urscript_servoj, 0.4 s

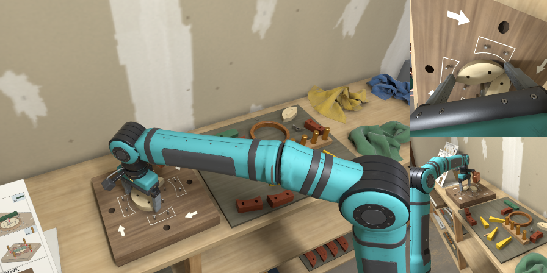R joints -63 14 85 0 80 103, 405 659 935, 1 1 -100, 65 76 1, 103. Camera -212 538 1710, 74 -8 -67, -11 -99 -1
servoj([-1.0914, 0.2465, 1.4863, -0.0069, 1.3949, 1.8034])
rq_move(17)

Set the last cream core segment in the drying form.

servoj([-1.0905, 0.2495, 1.4818, -0.0060, 1.4056, 1.8109])
rq_move(0)
